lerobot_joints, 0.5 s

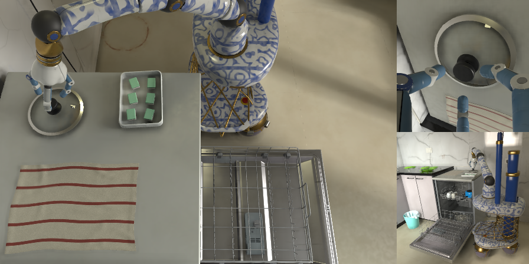R joints 49 42 -13 44 10 73 -124, 445 -541 936, 22 -31 -93, 43 88 -19, 57, tips 0 -37 147, 31 18 146, -31 18 146. Torso joints 317. Camera 950 -110 1810, -41 0 -91, -1 100 0
{"j1.pos": 49.4, "j2.pos": 41.8, "j3.pos": -12.8, "j4.pos": 43.8, "j5.pos": 10.0, "j6.pos": 73.0, "j7.pos": -124.2, "grip.pos": 40, "thumb_x.pos": 0.0, "thumb_y.pos": -36.9, "thumb_z.pos": 146.6, "index_x.pos": 31.3, "index_y.pos": 18.2, "index_z.pos": 146.4, "middle_x.pos": -31.4, "middle_y.pos": 18.1, "middle_z.pos": 146.4, "t1.pos": 316.7}

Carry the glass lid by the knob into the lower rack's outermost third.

{"j1.pos": 49.5, "j2.pos": 43.6, "j3.pos": -12.4, "j4.pos": 45.8, "j5.pos": 10.1, "j6.pos": 69.1, "j7.pos": -124.4, "grip.pos": 27, "thumb_x.pos": 0.0, "thumb_y.pos": -32.8, "thumb_z.pos": 146.4, "index_x.pos": 27.0, "index_y.pos": 15.4, "index_z.pos": 146.3, "middle_x.pos": -27.1, "middle_y.pos": 15.3, "middle_z.pos": 146.3, "t1.pos": 316.8}
